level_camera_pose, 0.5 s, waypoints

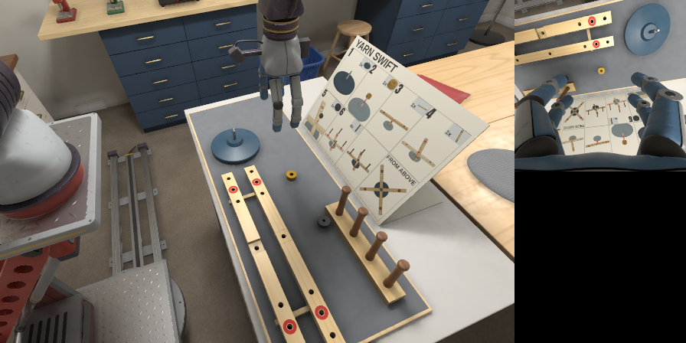R 31 354 491, -1 100 0, -21 0 98, 94, tips 18 -56 147, 18 53 147, -18 53 147, -18 -53 147. Base. Camera 608, -3 75 66, 100 4 0
R508588373499600500479500598094t500500500i500500500m500500500r500500500 B500500500

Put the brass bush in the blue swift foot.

R513603373500600500492500600061t500515500i500479500m500479500r500521500
